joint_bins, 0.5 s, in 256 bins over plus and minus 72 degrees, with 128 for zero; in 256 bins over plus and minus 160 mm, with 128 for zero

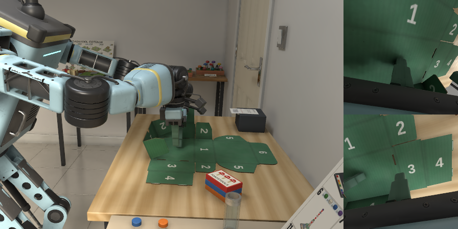R joints 102 27 -77 84 73 -92 61, 578 -146 74, 6 0 -100, -12 -99 -1, 0. L joints 96 10 -77 59 90 -69 37, 597 -25 16, -3 -47 -88, -9 -88 47, 0. Torso joints 404. Base. Camera 527 -1039 437, 4 96 -29, 100 -3 2

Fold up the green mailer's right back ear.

127 127 124 95 124 143 98 0 128 128 128 128 128 128 128 0 127 128 128 128
